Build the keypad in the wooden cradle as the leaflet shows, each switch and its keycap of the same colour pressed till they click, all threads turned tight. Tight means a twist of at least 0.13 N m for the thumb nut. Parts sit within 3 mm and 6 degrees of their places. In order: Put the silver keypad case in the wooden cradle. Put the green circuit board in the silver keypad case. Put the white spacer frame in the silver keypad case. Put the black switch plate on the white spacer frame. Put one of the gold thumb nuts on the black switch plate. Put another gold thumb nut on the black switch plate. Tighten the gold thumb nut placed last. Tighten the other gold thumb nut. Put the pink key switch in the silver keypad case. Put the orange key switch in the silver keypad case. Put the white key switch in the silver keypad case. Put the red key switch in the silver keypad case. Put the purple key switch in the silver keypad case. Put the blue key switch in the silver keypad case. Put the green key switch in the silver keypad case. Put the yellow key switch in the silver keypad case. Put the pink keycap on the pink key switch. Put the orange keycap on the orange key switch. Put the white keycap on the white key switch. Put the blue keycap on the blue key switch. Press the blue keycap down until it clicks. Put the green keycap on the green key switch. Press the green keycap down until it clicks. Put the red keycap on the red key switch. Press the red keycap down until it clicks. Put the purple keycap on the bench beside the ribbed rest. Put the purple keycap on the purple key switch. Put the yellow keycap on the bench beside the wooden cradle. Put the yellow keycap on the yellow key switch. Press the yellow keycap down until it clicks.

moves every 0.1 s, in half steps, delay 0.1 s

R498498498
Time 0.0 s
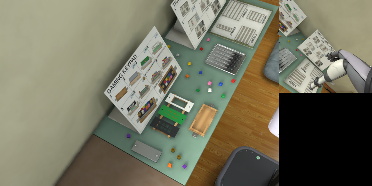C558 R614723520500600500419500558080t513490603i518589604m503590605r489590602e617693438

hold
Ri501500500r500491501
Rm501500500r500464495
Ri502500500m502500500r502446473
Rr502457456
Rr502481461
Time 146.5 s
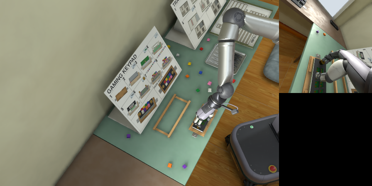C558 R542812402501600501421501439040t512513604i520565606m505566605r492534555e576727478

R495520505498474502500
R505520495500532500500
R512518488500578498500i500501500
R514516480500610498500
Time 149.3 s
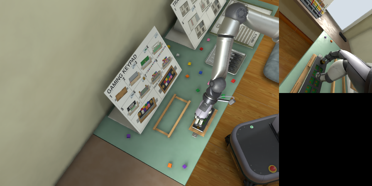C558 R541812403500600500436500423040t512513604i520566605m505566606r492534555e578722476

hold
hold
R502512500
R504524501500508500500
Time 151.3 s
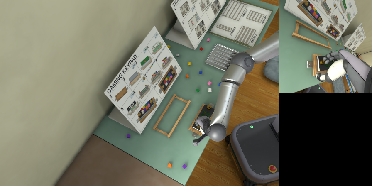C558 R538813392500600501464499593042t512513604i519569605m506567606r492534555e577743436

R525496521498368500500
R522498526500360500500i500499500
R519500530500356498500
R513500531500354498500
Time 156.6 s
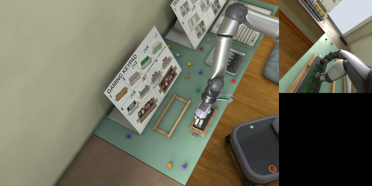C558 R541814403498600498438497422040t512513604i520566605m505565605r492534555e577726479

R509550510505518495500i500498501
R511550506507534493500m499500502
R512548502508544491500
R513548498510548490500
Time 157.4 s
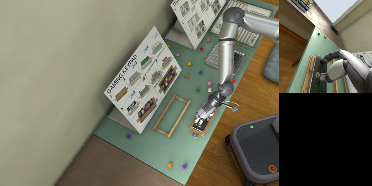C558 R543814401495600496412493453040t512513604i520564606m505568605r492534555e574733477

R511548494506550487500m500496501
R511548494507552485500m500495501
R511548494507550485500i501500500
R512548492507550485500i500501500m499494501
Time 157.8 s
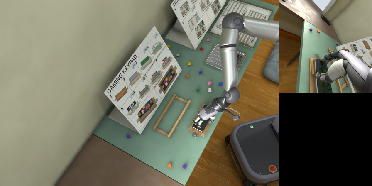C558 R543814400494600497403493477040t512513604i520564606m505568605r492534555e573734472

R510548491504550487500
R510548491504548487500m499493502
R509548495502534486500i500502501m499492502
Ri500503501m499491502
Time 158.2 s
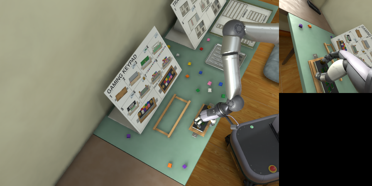C558 R543814398493600499401493510040t512513604i520563605m505569605r492534555e573735461

hold
R510548504i500504501m499490502
Rm499489502
R510544504m499488502
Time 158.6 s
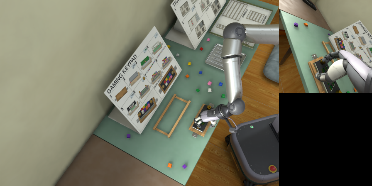C558 R543814397493600499401493514040t512513604i520564605m505569605r492534555e573735460

R504530503i500505500
R500512502m499487501
R498500502i500505500m499486501
R500490502500494488500i500499500
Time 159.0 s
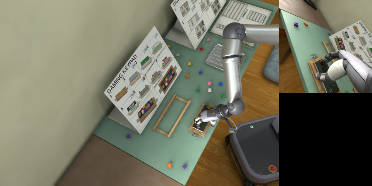C558 R543814397495600500401495514041t512513604i520567605m505567606r492534555e573735460

R503490509499462492500
R503492517501426494500i500497500m500495499e501494579
R498496522500400498500m501506499
R496498524500390498500m501509499
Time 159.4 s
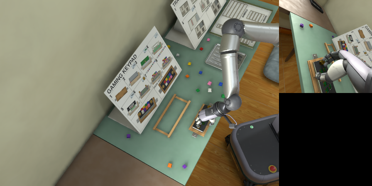C558 R543812398500600500400500494035t512513604i520566605m504556606r492534555e573733467

R492500523500386498500
R489500518498392500500m500504500
R490498510498426502500m500502500
R491496505
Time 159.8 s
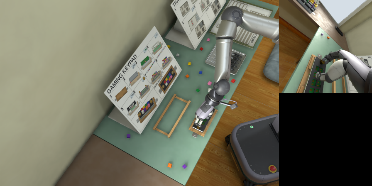C558 R542812403501600501430501428039t512513604i520566605m505565605r492534555e576731483

hold
R500498498500498500500
R502500498
hold
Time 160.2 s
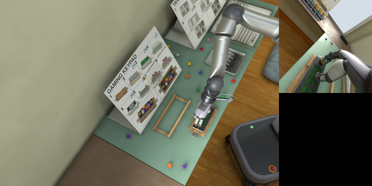C558 R541812403500600500437500422040t512513604i520566605m505566605r492534555e576730483

hold
R504508501
R506514501
R506520503
R505522505
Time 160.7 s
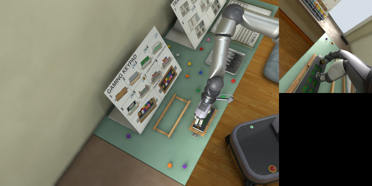C558 R541813404500600500437500422039t512513604i520566605m505566605r492534555e576731483

R507534507
R507548509502502498500
R509550508503516496500
R511550504505532493500
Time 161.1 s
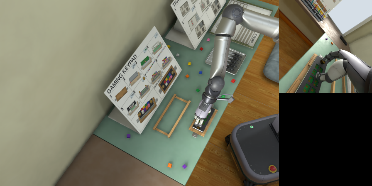C558 R541814404497600497437496422040t512513604i520566605m505566604r492534555e575733484

R514548500508544491500
R514548498508550491500m500497502
R513548496510550490500
R513548494508550489500i500499502m500495502
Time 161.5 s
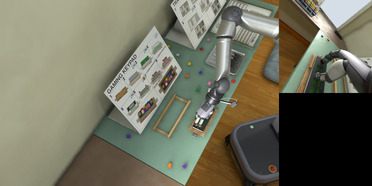C558 R542814403496600496422494438041t512513604i520566604m505569604r492534555e574736484

R513548494508550487500
R513548494508550487500m500494502
R514548492508550487500m499493502e486524449
R514548492506550487500i500503501m499492501
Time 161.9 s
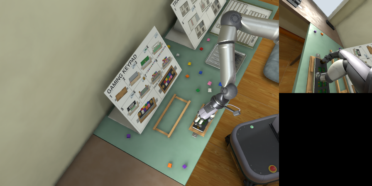C558 R543814401495600496407494464040t512513604i520563605m506570605r492534555e573737478

R512548492506550487500m499490501
R512548492505548485500i501505501
R510548491505548485500m499488501
R510548491505546485500i501507501m499487501
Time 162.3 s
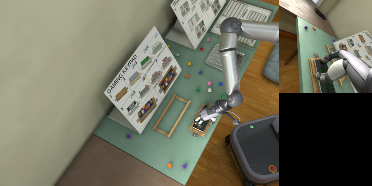C558 R544814399493600498400493496040t512513604i519562605m506570605r492534555e571739468

R509548493505534485500
Ri501508501m498486500
Ri501509501m498484500
Ri501510501m498483500
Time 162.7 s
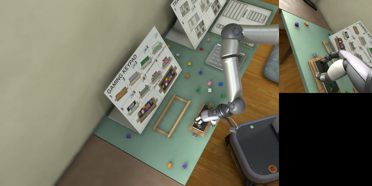C558 R544814398493600500401493514040t512513604i519562605m506571605r492534555e571739463

Rm498482500
R508546503i502511501m498481500
R504530503i502512501m498480499
R500514500m498479499
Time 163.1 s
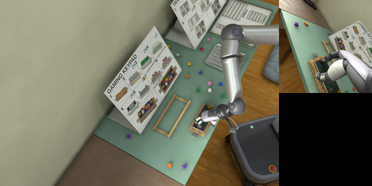C558 R544814397493600500401493514041t512513604i519562605m506571605r492534555e571739463

R498500500i502510500
R504488501i500498500m499481498
R509482506497498491500i499493499
R509472510499492496500m500503499
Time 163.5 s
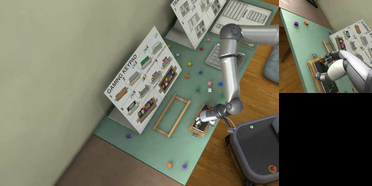C558 R543813398498600501401498514038t512513604i521573606m504554605r492534555e572738463

R509476520498480498500i499496499m501513501e502490545
R511482528500470500500m501514501
R514490537500462500500i500499500m501509501
R518494540500456500500
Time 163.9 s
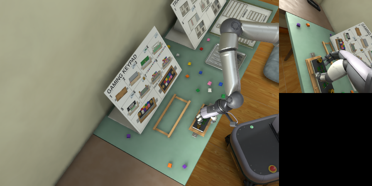C558 R545809401500600500400500501038t512513604i520566605m505563605r492534555e573735473

R520496540500454500500m500502500
R520498540500454500500
R520500540500454500500
R519500542500454500500
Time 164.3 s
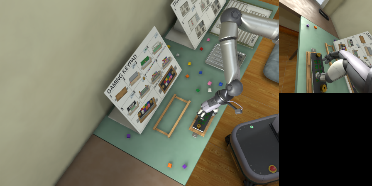C558 R548808409500600500404500473040t512513604i520566605m505566605r492534555e576734486

R520500540500454500500
R518500540500456500500e530508572
R518500540500456498500e533510569
R518500540500456498500
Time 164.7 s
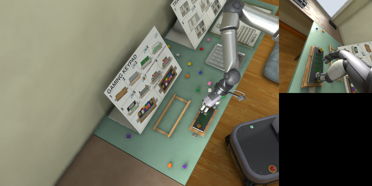C558 R551808416500600500415499448040t512513604i520566605m505566605r492534555e581735499

R518502538500456500500
R516502535500460500500
R515506533500468500500
R513508529500476500500
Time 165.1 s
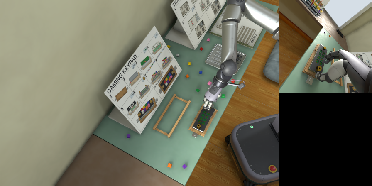C558 R554809422500600500429500430040t512513604i520566605m505566605r492534555e586735507

R511512520500486500500
R508514514
R505512507
hold
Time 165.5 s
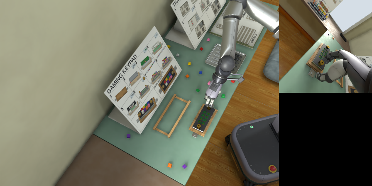C558 R556811427500600499437499422040t512513604i520566605m505566605r492534555e589737511

hold
hold
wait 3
R502512500
R504524501502506500500e494520501
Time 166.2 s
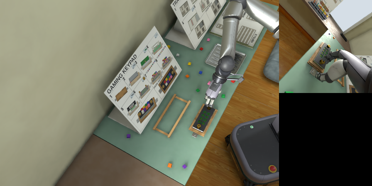C558 R556812427500600499437500422040t512513604i520566605m505566605r492534555e589737511

R509524495502538498500e485532493
R516518489502578498500e468534472
R518516479502610498500e444526434
R513516472500632498500i500500501
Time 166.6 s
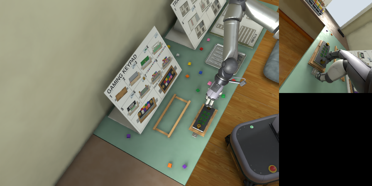C558 R557813426499600500418499442040t512513604i520566605m505567604r492534555e585741507

R508516467500642498500m500499501
R502516466501646496500i499501501
R496516467501648496500e447536345
R491516468501648496500i499504501e467520350
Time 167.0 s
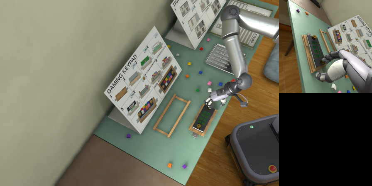C558 R558813420499600499403499523038t512513604i520563605m505565604r492534555e573743483

R484518473501648494500m501501502e486486356
R479516478501646494500i499505501m501502502e502464368
R480508486501620496500i499505501e508472406
R487496494498574498500i499506501e508482455
